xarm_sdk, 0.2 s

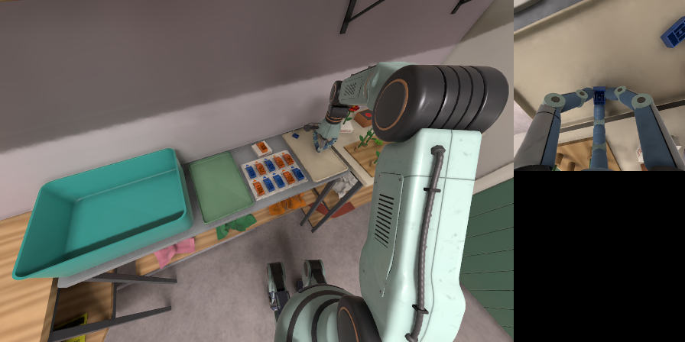R 545 -104 27, 0 0 -100, 88 -48 0, 20, tips 0 -18 147, 15 9 146, -15 9 146. Camera 50 206 592, 56 -3 -83, -6 -100 0
arm.set_servo_cartesian([545.4, -103.9, 26.9, 179.9, 0.1, 61.3])
arm.set_gripper_position(118)
arm.move_thumb(0.0, -18.1, 146.5)
arm.move_index(15.5, 8.9, 146.3)
arm.move_middle(-15.3, 8.7, 146.3)

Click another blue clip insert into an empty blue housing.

arm.set_servo_cartesian([538.2, -95.2, 43.7, 179.7, -0.6, 65.7])
arm.set_gripper_position(29)
arm.move_thumb(0.0, -14.4, 145.2)
arm.move_index(11.1, 6.3, 144.2)
arm.move_middle(-11.0, 6.3, 144.3)
